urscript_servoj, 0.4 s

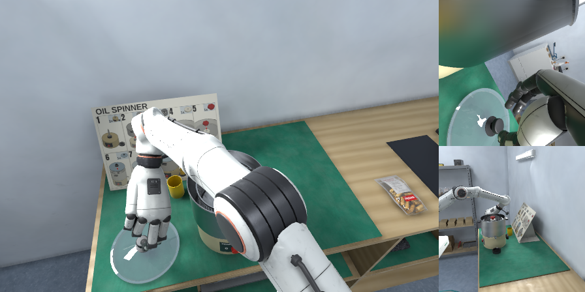R joints -32 57 56 -14 125 138, 510 428 109, -13 42 -90, -95 -31 0, 46, tips 21 33 176, 34 100 178, 9 100 178, -14 57 93, -31 55 84. Torso joints 523. Base. Camera 147 224 789, 70 -2 -71, -7 -100 -4
servoj([-0.5585, 0.9906, 0.9704, -0.2474, 2.1879, 2.4055])
rq_move(169)
set_thumb([0.021, 0.033, 0.176])
set_index([0.034, 0.100, 0.178])
set_middle([0.009, 0.100, 0.178])
set_ring([-0.014, 0.057, 0.093])
set_little([-0.031, 0.055, 0.084])
set_torso([0.523])
set_base([0.000, 0.000, 0.0000])

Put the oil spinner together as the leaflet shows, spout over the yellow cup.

servoj([-0.5662, 1.0071, 0.9699, -0.2247, 2.1543, 2.4234])
rq_move(170)
set_ring([-0.014, 0.058, 0.093])
set_little([-0.030, 0.056, 0.084])
